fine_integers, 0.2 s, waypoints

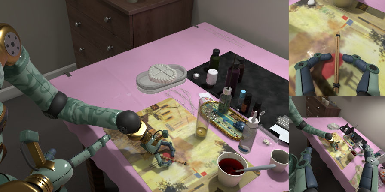R 343 -116 342, 12 94 -31, 90 3 43, 83, tips 0 -50 96, 0 49 97. L 490 156 2, 77 -17 -61, -22 -98 0, 15, tips 0 13 84, 0 -13 84. Camera 484 -398 677, -11 77 -63, 99 14 0
34315,-11627,34209,-12575,-17749,-13920,8320,0,-4950,9645,0,4899,9687,48960,15590,182,27204,-3031,13372,1549,0,1344,8388,0,-1296,8447

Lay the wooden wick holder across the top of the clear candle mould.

34344,-11626,34194,-12585,-17753,-13917,8320,0,-4950,9645,0,4898,9687,48957,15579,164,27204,-3034,13371,712,0,839,8483,0,-846,8447
